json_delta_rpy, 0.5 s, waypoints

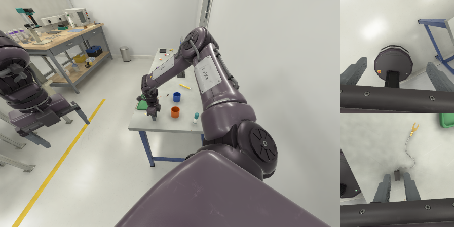R 519 -387 20, 0 0 -100, 48 -88 0, 23. L 513 -7 284, 0 0 -100, 0 -100 0, 110. Camera 109 -64 606, 44 -52 -73, -76 -65 0

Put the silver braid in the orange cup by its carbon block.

{"right": {"position": {"x": 0.0, "y": 0.1, "z": -7.7}, "rotation": {"roll": 0.2, "pitch": -0.1, "yaw": 0.0}, "grip": 0.00}, "left": {"position": {"x": -0.7, "y": 0.1, "z": 0.2}, "rotation": {"roll": -0.1, "pitch": -0.1, "yaw": 0.0}}}
